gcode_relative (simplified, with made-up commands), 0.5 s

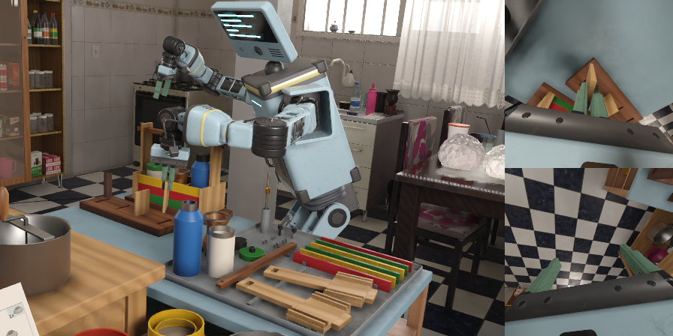R 490 -368 1136, 23 -8 -97, 33 94 0, 110. L 493 336 939, 5 -7 -100, 98 -19 6, 7. Base. Camera 594 1948 1397, -21 -95 -23, -98 20 7

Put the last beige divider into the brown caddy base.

T2 G91 G1 X93.3 Y-32.0 Z4.4 A-1.1 B-1.3 C-12.2 S0.2
